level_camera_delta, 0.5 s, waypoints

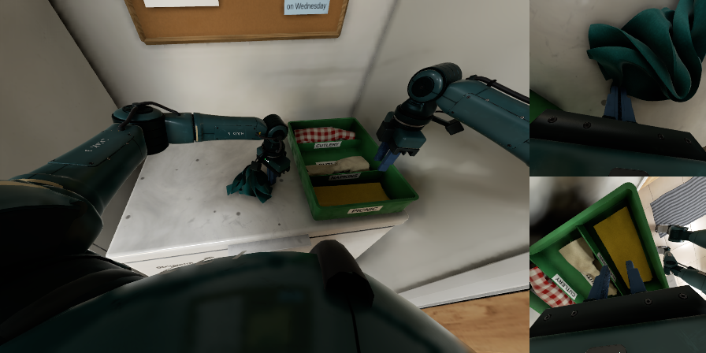R 322 354 362, 1 100 0, -14 0 -99, 30. L 26 497 421, 0 100 -1, -64 1 77, 2. Base. Camera 510, 0 75 66, 100 0 0

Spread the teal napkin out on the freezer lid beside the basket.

R501501500 L499484501500490500502 B500500500
